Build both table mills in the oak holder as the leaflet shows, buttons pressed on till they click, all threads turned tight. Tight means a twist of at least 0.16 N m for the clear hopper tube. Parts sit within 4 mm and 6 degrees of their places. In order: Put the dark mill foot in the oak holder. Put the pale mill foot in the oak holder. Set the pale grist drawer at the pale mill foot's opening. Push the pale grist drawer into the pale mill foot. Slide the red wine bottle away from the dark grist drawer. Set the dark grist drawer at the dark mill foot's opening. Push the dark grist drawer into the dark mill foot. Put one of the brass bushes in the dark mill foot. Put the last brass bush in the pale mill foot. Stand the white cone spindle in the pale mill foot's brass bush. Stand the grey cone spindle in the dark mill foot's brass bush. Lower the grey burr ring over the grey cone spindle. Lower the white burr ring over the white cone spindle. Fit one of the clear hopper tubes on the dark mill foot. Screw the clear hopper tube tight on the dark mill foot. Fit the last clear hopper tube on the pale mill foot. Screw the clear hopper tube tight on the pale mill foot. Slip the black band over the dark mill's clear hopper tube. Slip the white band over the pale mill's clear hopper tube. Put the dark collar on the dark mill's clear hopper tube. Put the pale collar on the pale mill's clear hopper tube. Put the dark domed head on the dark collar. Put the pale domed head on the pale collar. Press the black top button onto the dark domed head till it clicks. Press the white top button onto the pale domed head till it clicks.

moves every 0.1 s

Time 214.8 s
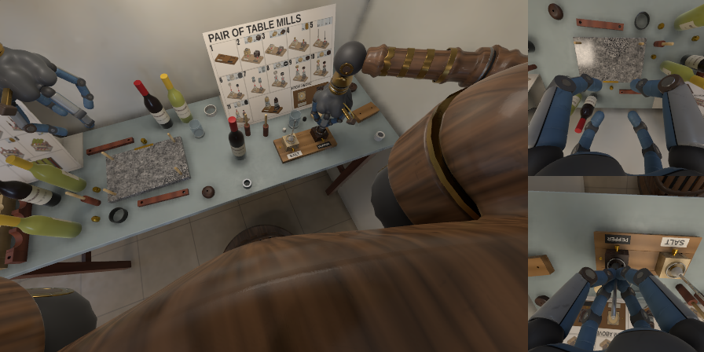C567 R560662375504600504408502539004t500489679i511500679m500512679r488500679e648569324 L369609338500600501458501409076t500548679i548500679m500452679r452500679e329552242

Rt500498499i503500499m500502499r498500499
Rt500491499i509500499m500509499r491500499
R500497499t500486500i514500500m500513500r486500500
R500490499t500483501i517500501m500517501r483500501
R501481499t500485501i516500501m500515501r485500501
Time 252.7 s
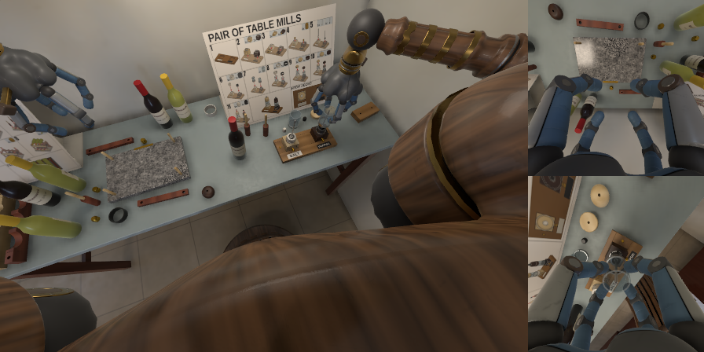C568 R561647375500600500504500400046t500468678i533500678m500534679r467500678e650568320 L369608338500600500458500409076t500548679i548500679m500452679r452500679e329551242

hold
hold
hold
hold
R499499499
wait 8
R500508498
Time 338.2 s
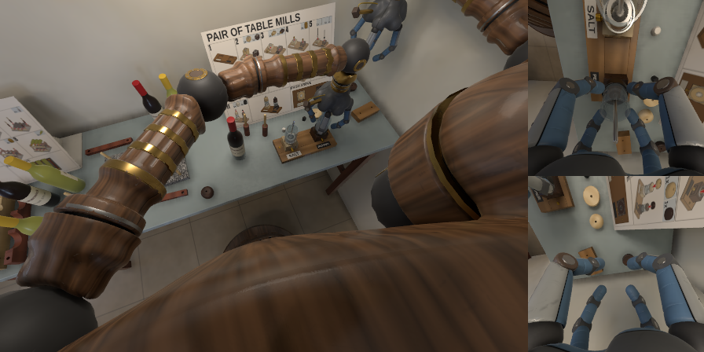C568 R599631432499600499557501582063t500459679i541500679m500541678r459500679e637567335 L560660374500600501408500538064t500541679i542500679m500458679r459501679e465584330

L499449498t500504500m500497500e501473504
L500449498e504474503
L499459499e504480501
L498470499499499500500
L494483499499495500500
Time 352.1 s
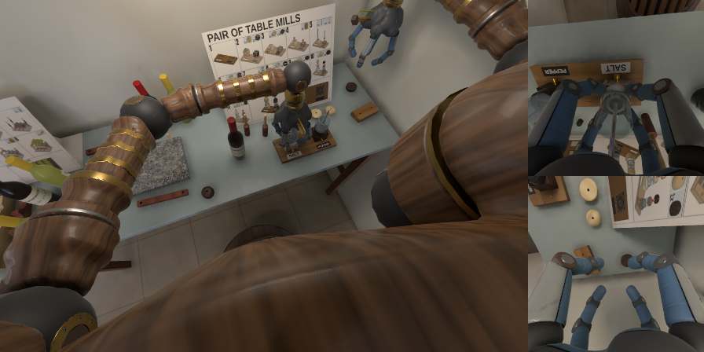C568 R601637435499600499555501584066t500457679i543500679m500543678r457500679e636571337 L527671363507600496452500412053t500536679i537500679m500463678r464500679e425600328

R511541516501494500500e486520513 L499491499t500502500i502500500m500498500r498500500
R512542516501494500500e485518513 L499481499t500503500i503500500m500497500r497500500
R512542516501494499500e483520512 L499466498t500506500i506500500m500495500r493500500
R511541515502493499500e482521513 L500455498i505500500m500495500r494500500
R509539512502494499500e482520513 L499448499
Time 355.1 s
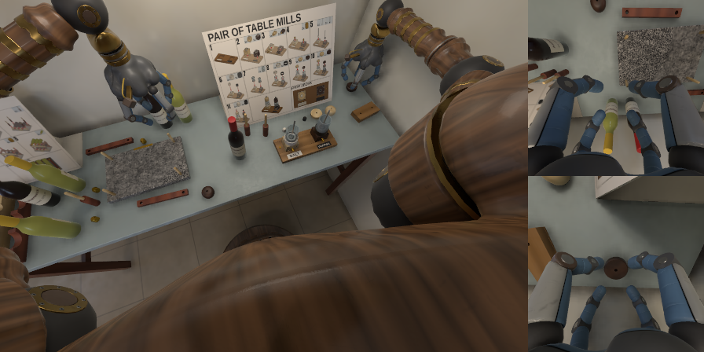C568 R611676448500600500539500592067t500457679i543500679m500543679r457500679e625588345 L411627358502600499451500413068t500544679i544500679m500456679r456500679e342572280

L449507496e487501475
L454507497e489499478
L465505497
L477503498
L488501499
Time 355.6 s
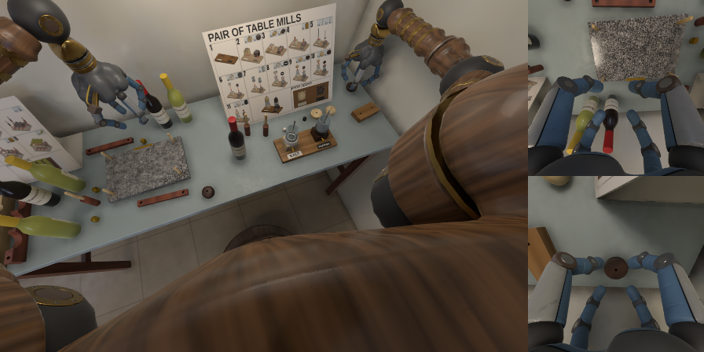C568 R611676448500600500539500592067t500457679i543500679m500543679r457500679e625588345 L389630357501600500451500413068t500544679i544500679m500456679r456500679e336573267

hold
hold
hold
L500499498
hold
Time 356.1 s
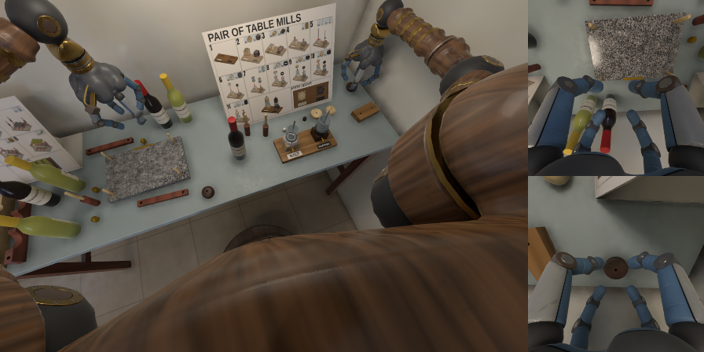C568 R611676448500600500539500592067t500457679i543500679m500543679r457500679e625588345 L388631357500600500451500413068t500544679i544500679m500456679r456500679e336573267

hold
hold
R500509498500499500500
R500518498500499501500
R499520499
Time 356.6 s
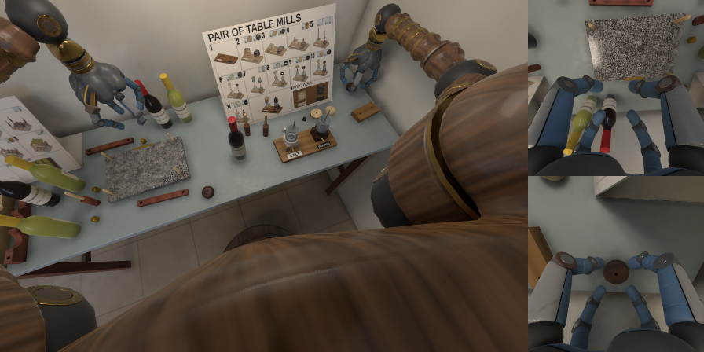C568 R611681448499600500538500592067t500457679i543500679m500543679r457500679e624590346 L388631357500600500451500413068t500544679i544500679m500456679r456500679e336573267

R500516499
R500508498
hold
hold
hold
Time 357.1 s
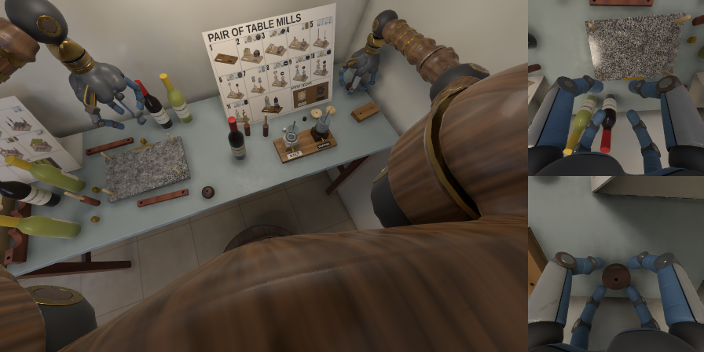C568 R612685448499600500538500592067t500457679i543500679m500543679r457500679e623593346 L388631357500600500451500413068t500544679i544500679m500456679r456500679e336573267

hold
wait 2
Rt500505500i496500500m500496500r505500500
hold
Rt500505500i496500500m500496500
Rt500505500i495500500m500496500r505500500
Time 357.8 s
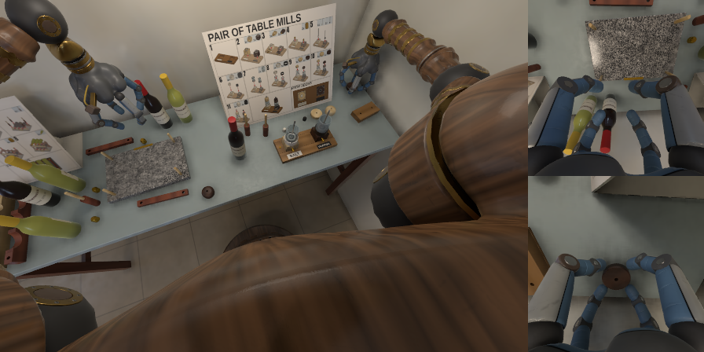C568 R612685448500600500538500592058t500462679i539500679m500539678r462500679e623593346 L388631357500600500451500413068t500544679i544500679m500456679r456500679e336573267

Rt500505500m500496500r505500500
Rt500505500i495500500m500496500r505500500
Rt500505500i495500500m500496500r505500500
Rt500501500i495500500m500499500r505500500
Rt500503499i497500499m500497499r504500499
Rt500506497i493500496m500492497r508500496
Rt500509496i488500494m500488495r512500494
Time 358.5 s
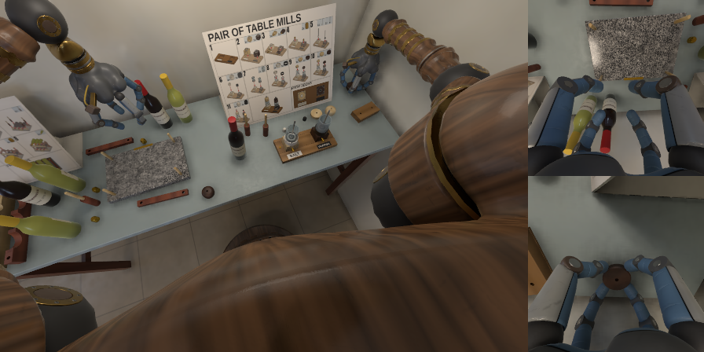C568 R612685448499600500538500592048t500468679i535500679m501535679r467501679e623593346 L388631357500600500451500413068t500544679i544500679m500456679r456500679e336573267

hold
Rr511499495
hold
Rm499489496
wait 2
R498489497e500493502
R496479493e506489499
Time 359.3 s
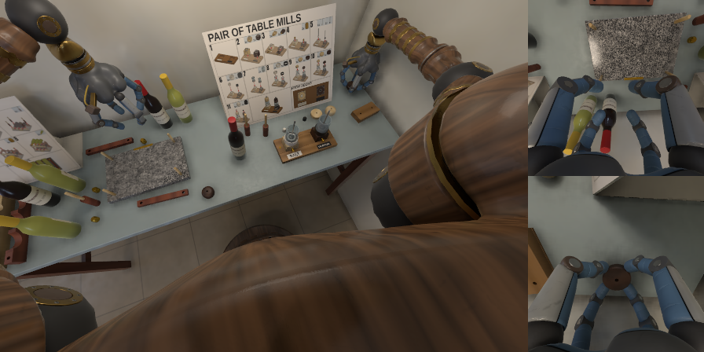C568 R611683448499600500538500592048t500468679i534500678m500535678r467500679e623592345 L388631357500600500451500413068t500544679i544500679m500456679r456500679e336573267

R491472485e513490493
R484470476e518490487
R479469468e521490483
R475470463e521491480
R473471460e518493482
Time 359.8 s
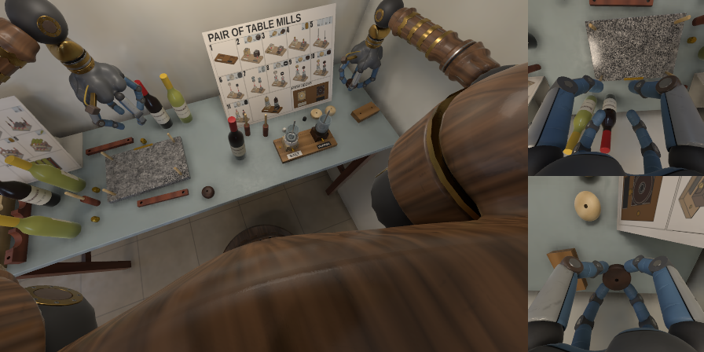C568 R601666433500600501538499592048t500468679i534500678m500535678r467500679e636586335 L388631357500600500451500413068t500544679i544500679m500456679r456500679e336573267

R472472459e516491483
R472473459
R472473458
R472473458
R472474459e507492492
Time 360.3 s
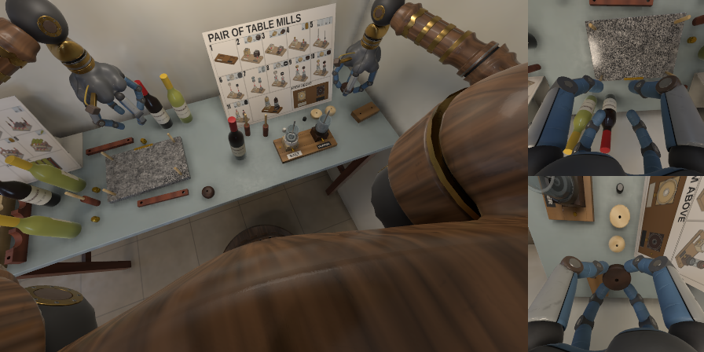C568 R586652411500600501538499592048t500468679i534500678m500535678r467500679e645582324 L388631357500600500451500413068t500544679i544500679m500456679r456500679e336573267

R471474459e506490494
R471473458e504491496
R472472459499500500500e503492497
R472472459e502491499
R472472459e500489502
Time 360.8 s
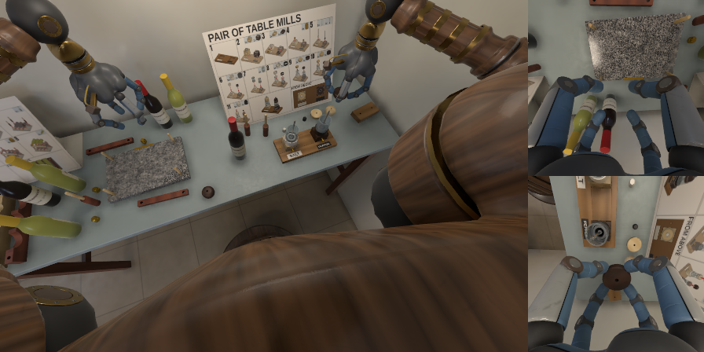C568 R571638389501600502539498592048t500468679i534500678m500535678r467500679e649576320 L388631357500600500451500413068t500544679i544500679m500456679r456500679e336573268

R473471461e499487505
R476470466
R481472471
R488482482i490500496m501489496r511501495
R493495491
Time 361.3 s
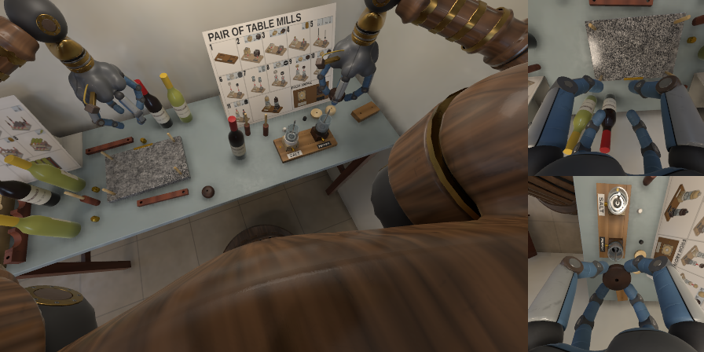C568 R561625375501600501539498592047t500468679i534500678m501535678r467501678e650569320 L388630358500600500451500413068t500544679i544500679m500456679r456500679e336573268

hold
hold
R500499499499500500500
hold
hold
hold
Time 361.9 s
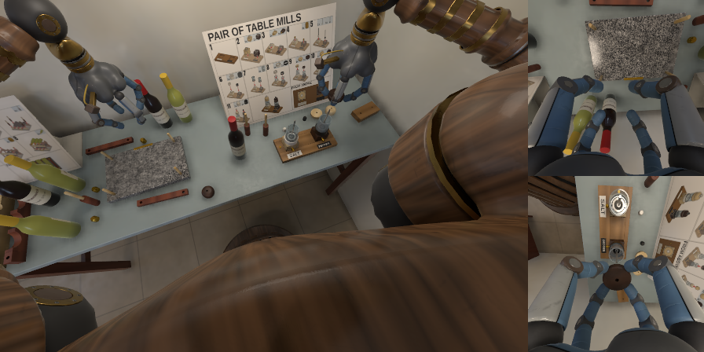C568 R561625374500600500539500592047t500468679i534500678m501535678r467501678e649570321 L388630357500600500451500413068t500544679i544500679m500456679r456500679e336573268

hold
hold
Rm499489496r511499496
hold
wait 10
R500508499
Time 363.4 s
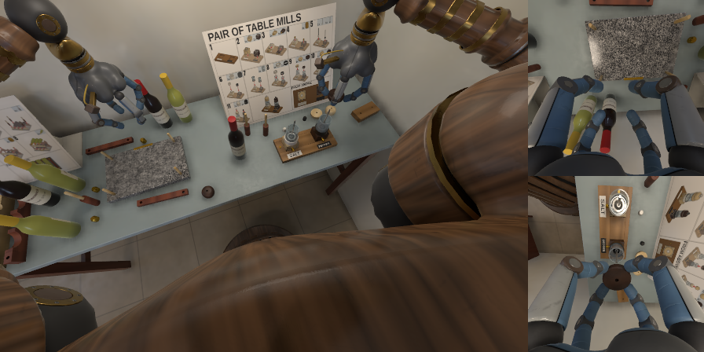C568 R561625374500600500539500592048t500468679i534500678m501535678r467501679e649570321 L388630357500600500451500413068t500544679i544500679m500456679r456500679e336573268

R500518499
R500525499
R500526499e499512499
R500520499e499510499
R500513498e498509500
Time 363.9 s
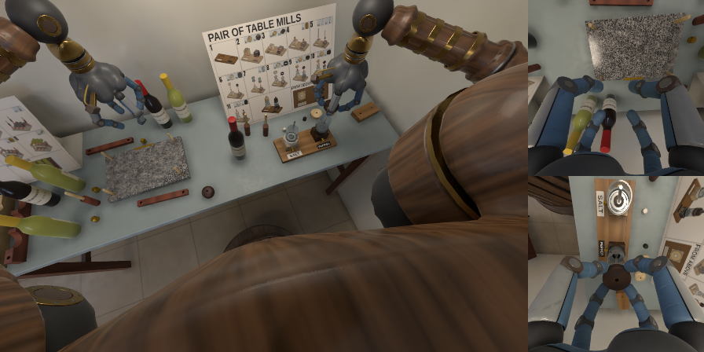C568 R561638375500600500539500592048t500468679i534500678m500535678r467501679e649577319 L388631357500600500451500413068t500544679i544500679m500456679r456500679e336573268

R499509498e499505501
R499506499e498505502
R500503499e498504502
hold
R500499498
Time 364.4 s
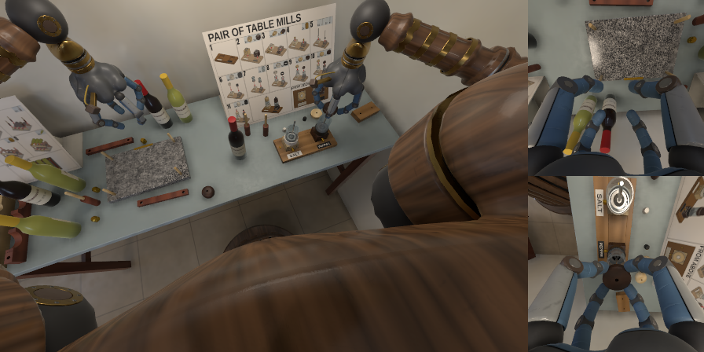C568 R561641375500600500539500592048t500468679i534500678m500535678r467500679e649579319 L388631357500600500451500413068t500544679i544500679m500456679r456500679e336573268

hold
hold
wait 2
R499509499
R499519499
R500523499
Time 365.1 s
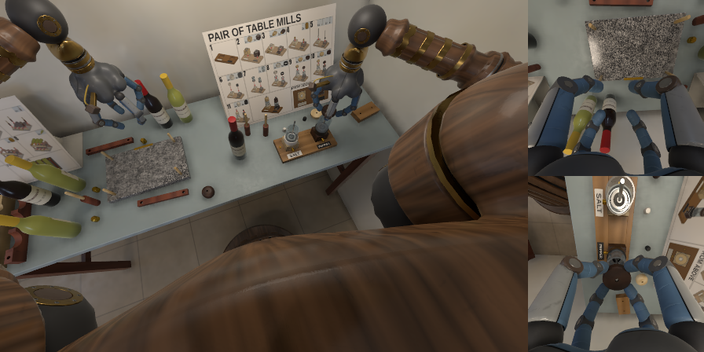C568 R561645375500600500539500592048t500468679i534500678m500535678r467500679e649582319 L388631357500600500451500413068t500544679i544500679m500456679r456500679e336573268

R500522498
R500518498
R500512499e498504501
hold
hold
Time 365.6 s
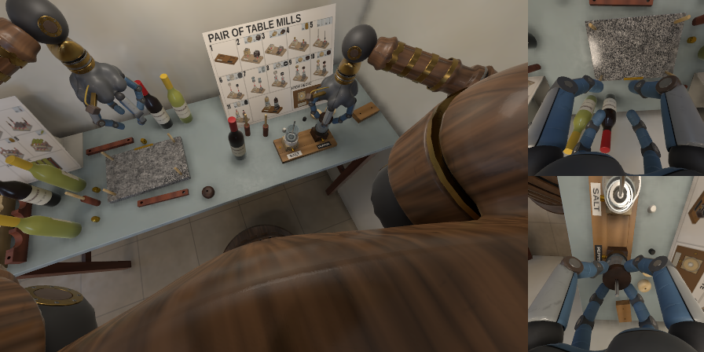C568 R561654375500600500539500592048t500468679i534500678m500535678r467500679e648586318 L388631357500600500451500413068t500544679i544500679m500456679r456500679e336573268

R500499498
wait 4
R499500499t500504498i495500498m500494498r506500497
Rt500500501i499500500m500499500r501500500
Rt500499500i501500500m500501500r499500500
R500498499t500498500i502500500m500502500r498500500
R500491499t500498499i502500500m500502500r498500500
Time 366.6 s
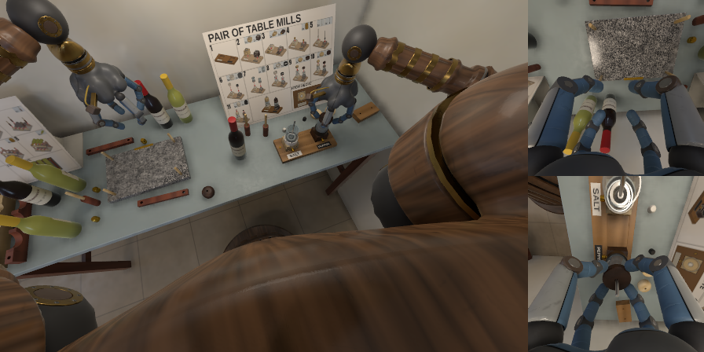C568 R561654375500600500539500592051t500466679i536500679m500537679r465501679e648586317 L388631357500600500451500413068t500544679i544500679m500456679r456500679e336573268

R500482499t500497500i503500500m500503500r497500500
R500472499t500492500i507500500m500507500r493500500
R499466499i506500500m500505500
R499473499i504500500
R499486502e497491508
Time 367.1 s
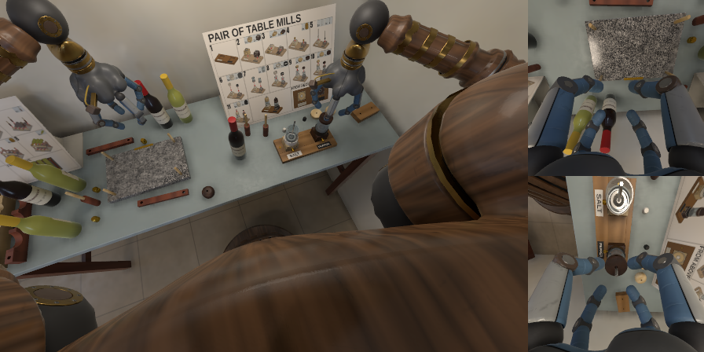C568 R561642375500600500539500592065t500458679i542500679m500542679r459501679e649580319 L388631357500600500451500413068t500544679i544500679m500456679r456500679e336573268

R498499512500501500500e494495512
R495509523
R493515534500501500500
R493518541500502500500
R496522539500501500500e481510523
